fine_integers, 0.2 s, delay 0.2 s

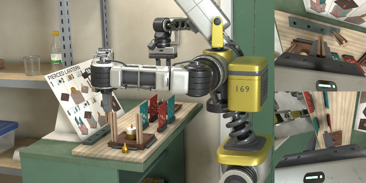R 320 -185 1074, 0 0 -100, 100 5 0, 29. L 474 34 978, 1 0 -100, 4 -100 0, 18. Base. Camera -365 1546 1440, 41 -88 -23, -91 -42 -4
31953,-18485,107432,-21704,-22713,40,2869,47430,3441,97810,31402,680,113,1753,0,0,0

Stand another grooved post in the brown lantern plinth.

31941,-18465,107418,-21707,-22714,41,2869,38169,4047,98174,31405,681,54,0,-12,-1,3
